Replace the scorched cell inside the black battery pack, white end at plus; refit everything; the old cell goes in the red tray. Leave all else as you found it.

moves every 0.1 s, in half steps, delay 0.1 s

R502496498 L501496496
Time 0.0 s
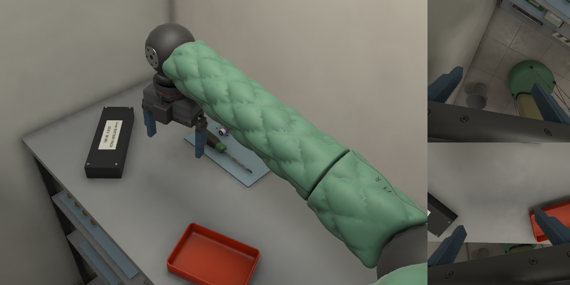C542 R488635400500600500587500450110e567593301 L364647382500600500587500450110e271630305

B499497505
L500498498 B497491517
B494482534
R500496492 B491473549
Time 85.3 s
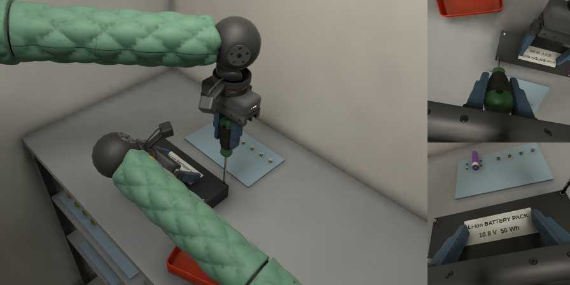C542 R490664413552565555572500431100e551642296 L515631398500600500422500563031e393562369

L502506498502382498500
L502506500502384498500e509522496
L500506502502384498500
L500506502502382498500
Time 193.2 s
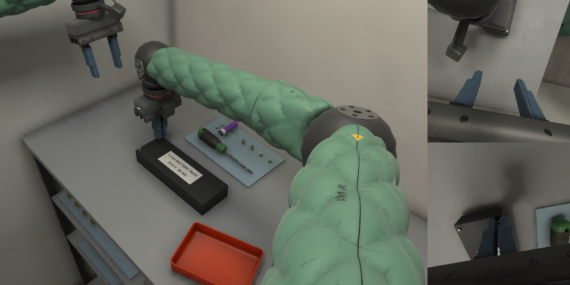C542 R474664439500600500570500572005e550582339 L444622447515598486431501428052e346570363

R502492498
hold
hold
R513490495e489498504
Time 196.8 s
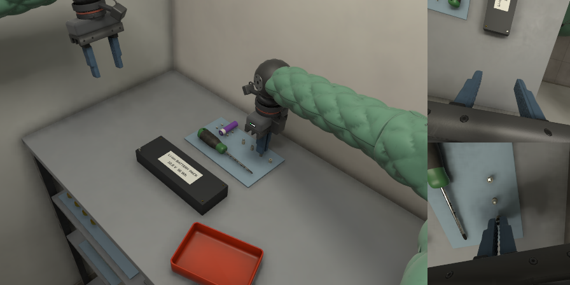C542 R541670434500600500570500572005e585580318 L445622447515598486431501428052e346570363

hold
hold
hold
R497496496502500500510
R497496496502500500509
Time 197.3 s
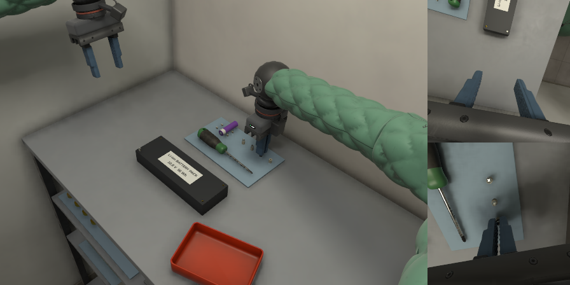C542 R541671434500600500570500572005e584581319 L445622447515598487431501428052e346570363

hold
R500496498
R500492498
R500488498
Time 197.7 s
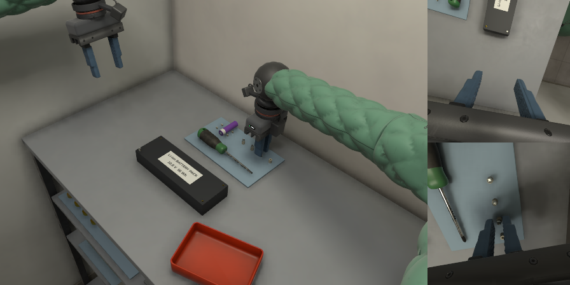C542 R541671434500600500570500572014e585581318 L445622447515598486431501428052e346570363

R498476498
R495464497
R481452496
R456450494e477484527
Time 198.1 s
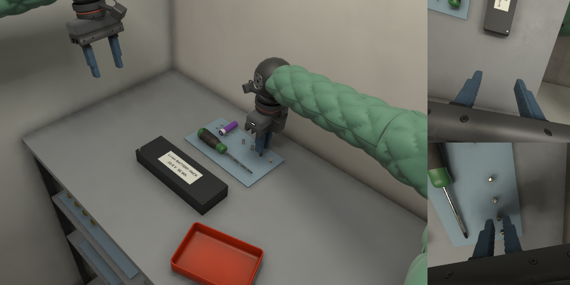C542 R540667434500600500570500572014e586579318 L445622447515598486431501428052e346570363

R425456492
R394468490
R373480487
R363490487e428514550
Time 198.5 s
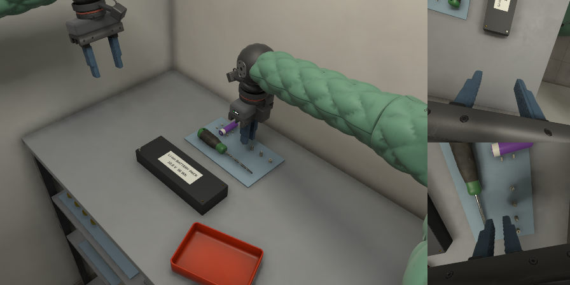C542 R527659433500600501570500572014e584576321 L445622447515598487431501428052e346570363

R363496487e424514551
R365496487e420518550
R361498484e416520549
R367496487e411520547
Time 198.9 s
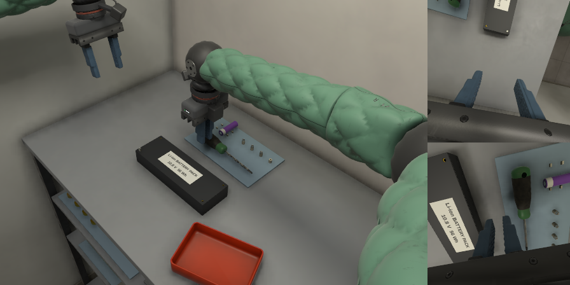C542 R499659430500600500570500572014e573577328 L445622447515598486431500428052e346570363

R369496486e409518546
R375496487e410516542
R396496489
R431496491
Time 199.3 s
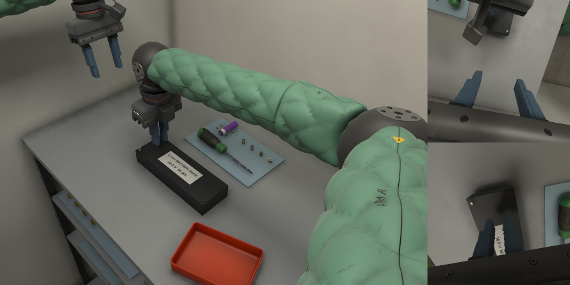C542 R472658428500600500570499572014e558579336 L445622447515598486431501428052e346570363

R462498493
hold
hold
hold
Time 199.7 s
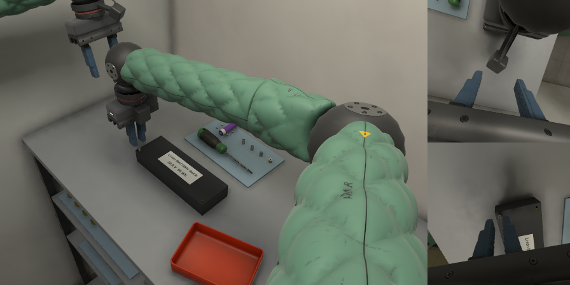C542 R462659426500600500570500571014e552580339 L444622447515598486431501428052e346570363

hold
R500496498500498500500
hold
R502504498
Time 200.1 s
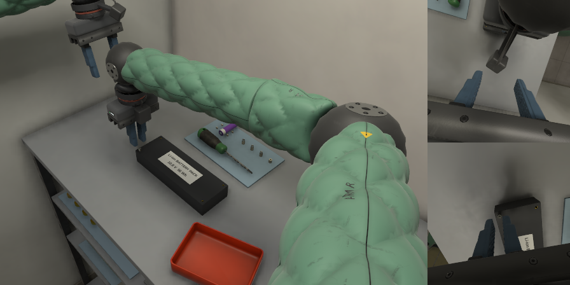C542 R462658427500600500570500572014e552580339 L444622447515598486431501428052e346570363

R504512497
R504522497
R502526500
R502522498
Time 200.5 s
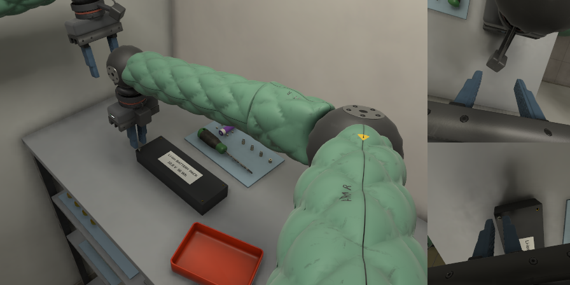C542 R462661427500600500569500572014e551582338 L444622447515598486431501428052e346570363

R502512498
R501504496
hold
R502498498500500500485
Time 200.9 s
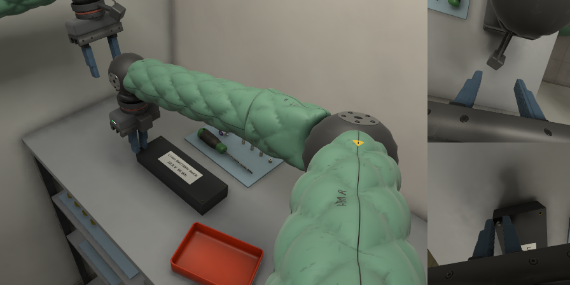C542 R462665427500600500569500572014e550584338 L444622447515598486431501428052e346570363

R502496498
hold
hold
hold
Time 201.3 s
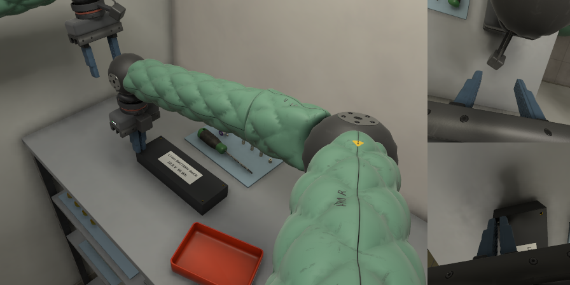C542 R462665427500600500569500572005e550584338 L444622447515598486431501428052e346570363

hold
hold
hold
R504498497
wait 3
R502492498
R502486498
R502482498
R501482496
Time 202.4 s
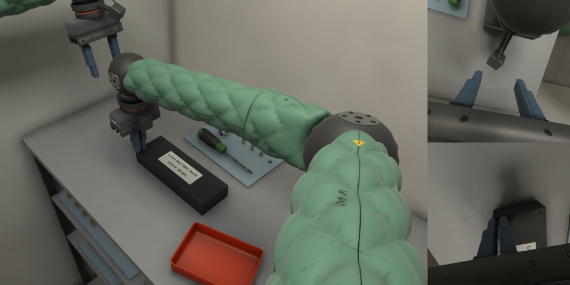C542 R462664427500600500569500572005e551583338 L444622447515598486431501428052e346570363

hold
R502494498
hold
hold
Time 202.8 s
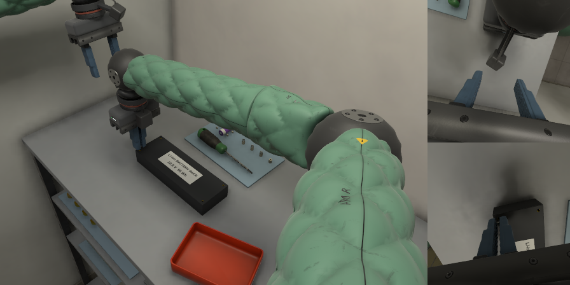C542 R463662427500600500569500572005e551583338 L444622447515598486431501428052e346570363

R516490497e494496503
R536482497
R569476499
R597478498
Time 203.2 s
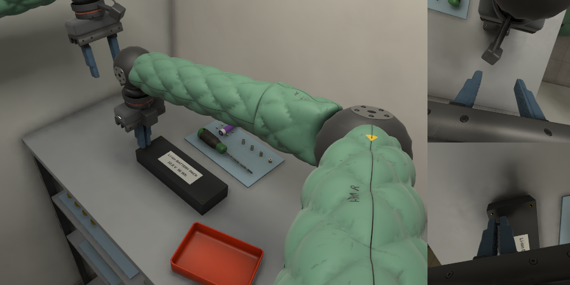C542 R467661427500600500569500572005e554581337 L444622447515598486431501428052e346570363

R622484499e559492470
R632492499e559494468
R634498499e555498467
R634500499e551500466
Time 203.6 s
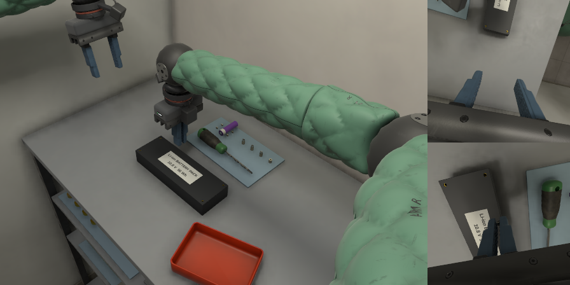C542 R491658427500600500569500572005e568578331 L445622447515598487431501428052e346570363

R632500499e545498469
R632500499e541500470
R632500499e537500471
R628502500e530502474
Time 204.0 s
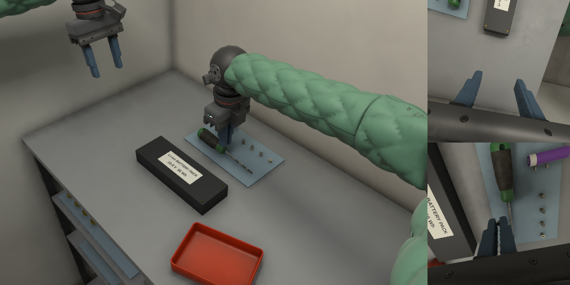C542 R519659428500600500569500572005e582576322 L445622447515598486431501428052e346570363

R618512500e519508480
R606524498e510516486
R573526498e497520494
R543520500e487518505
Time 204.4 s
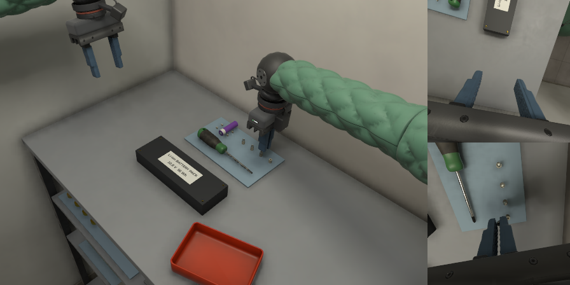C542 R543663428500600500569500572005e591576314 L445622447515598487431501428052e346570363

R518510499
hold
R495496497500500500500
hold
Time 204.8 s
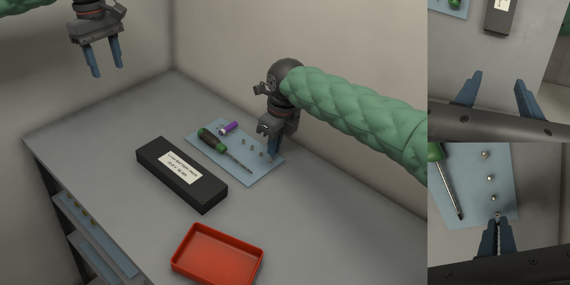C542 R547666428500600500569500572005e592577313 L445622447515598486431501428052e346570363

hold
R498500498
R498506498
R496512499
R496516499
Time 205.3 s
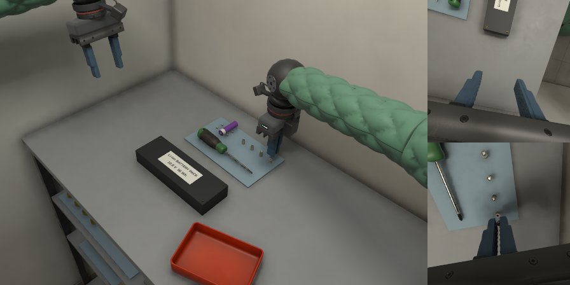C542 R547666428500600500569500572005e592578313 L445622447515598486431501428052e346570363

R496516499
R497514496
R497508496
R497504496
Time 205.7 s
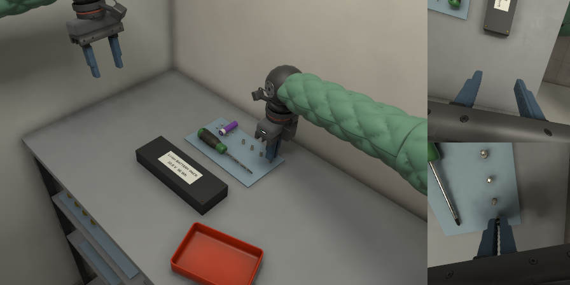C542 R546670429500600500569500572005e591580313 L445622447515598486431501428052e346570363

hold
hold
R498496498
R498492498
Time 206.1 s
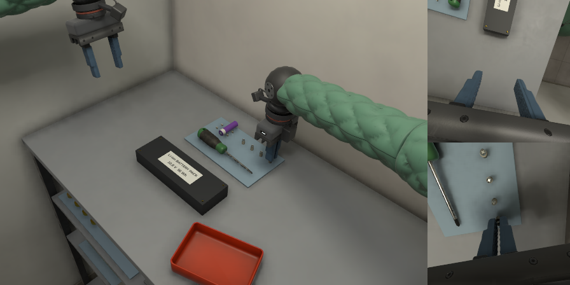C542 R546670428500600500569500572005e591580313 L445622447515598487431501428052e346570363

R498490498
R495492497
R495496497
R497500496
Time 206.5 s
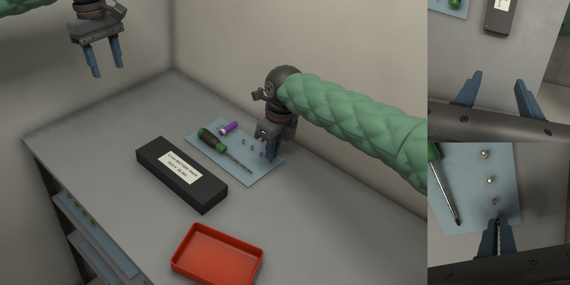C542 R546670429500600500569500572005e591580313 L445622447515598486431500428052e346570363

R500504498
R498504498
hold
hold
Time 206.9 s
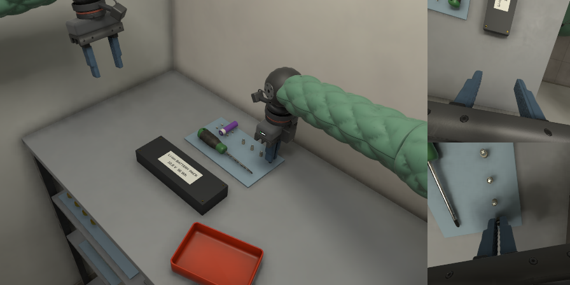C542 R546671428500600500569500572005e590580313 L445622447515598487431501428052e346570363

hold
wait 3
R496496499
hold
hold
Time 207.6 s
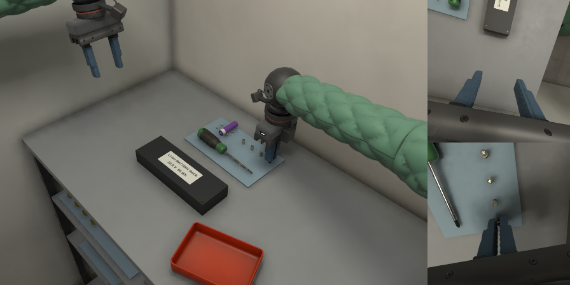C542 R546671429500600500569500572005e590580313 L445622447515598486431501428052e346570363

hold
R497496496500500500510
R497496496500500500509
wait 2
R498492498
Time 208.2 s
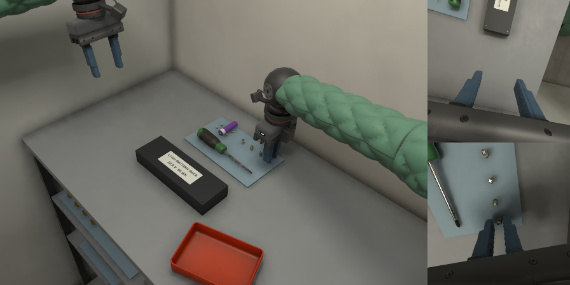C542 R546671428500600500569500572015e590580313 L445622447515598486431501428052e346570363

R498488498
R498478498
R498468498
R485460495e487488517
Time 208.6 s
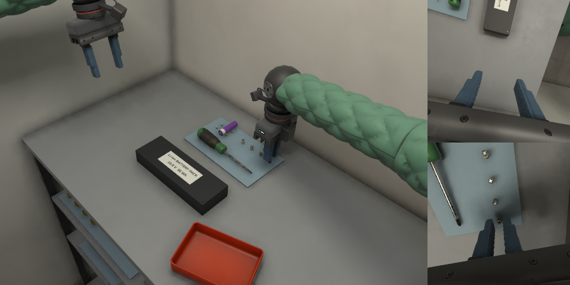C542 R546670428500600500569500572014e591580313 L445622447515598486431500428052e346570363

R463460489
R433464482500500500540
R406472475500500500540
R388480470500500500540e463508531
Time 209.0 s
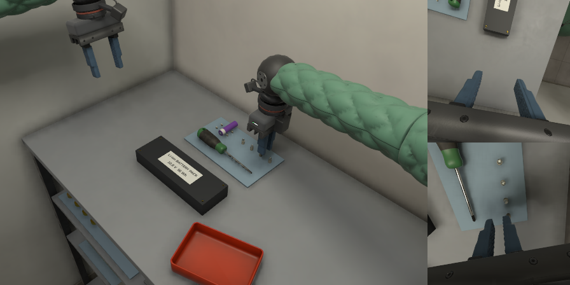C542 R539662427500600500569500572014e592576314 L445622447515598486431500428052e346570363

R378482468500500500540e456510537
R374482467500500500540e451512540
R378482466500500500540e450512538
R378484466e447512541
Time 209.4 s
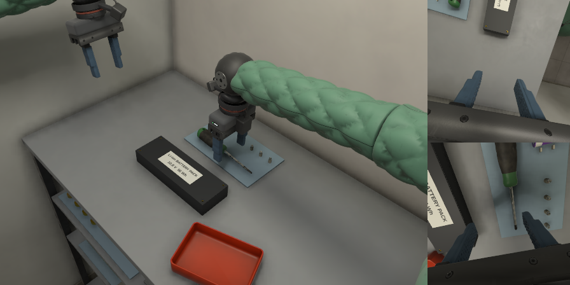C542 R515659421500600500569500572083e587577318 L445622447515598486431501428052e346570363

R388486468e446514539
R405490473e446518537
R435492482e458512526
R465496488
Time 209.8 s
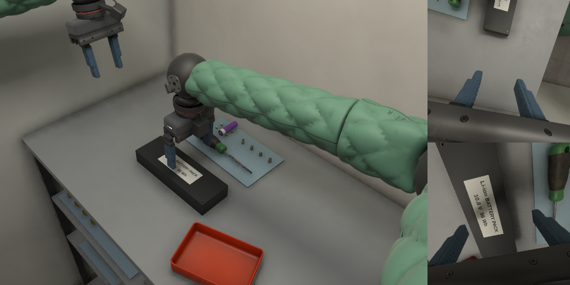C542 R493657414500600500569500572103e579578324 L445622447515598486431501428052e346570363

R487498494
hold
R500496498
hold
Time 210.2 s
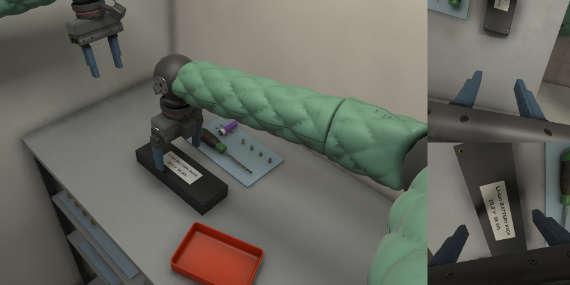C542 R488657413500600500569500572103e577578325 L445622447515598486431501428052e346570363

R500500498
R500510498
R502522498
R502536498
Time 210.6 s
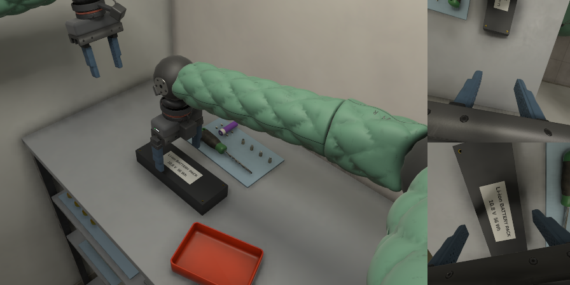C542 R488658413500600500569500572103e577579325 L445622447515598486431501428052e346570363

R502544498
R501544496
R502534498
R502522498
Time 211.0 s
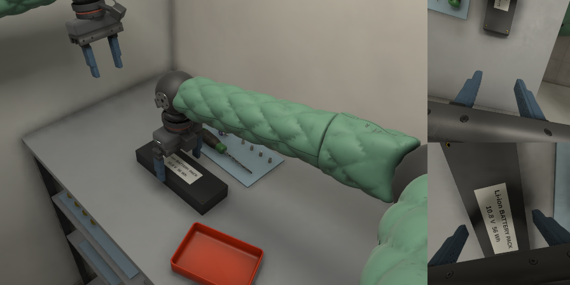C542 R488667413500600500569500572103e576583324 L445622447515598486431501428052e346570363

R500510498
hold
hold
R500496498500500500477
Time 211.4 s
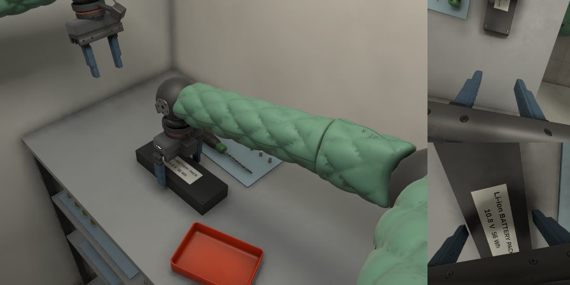C542 R488670413500600500569500572103e575585324 L445622447515598486431501428052e346570363

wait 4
R500496498500500500495
hold
hold
hold
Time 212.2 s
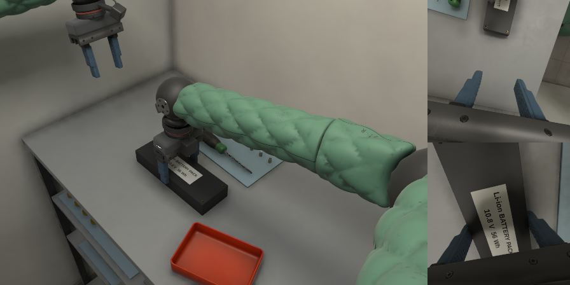C542 R489670413500600500569500572083e575585324 L445622447515598487431501428052e346570363

hold
R502498498
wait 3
R500494498
R500488498
R500476498e488492512
R502468498
R502462498
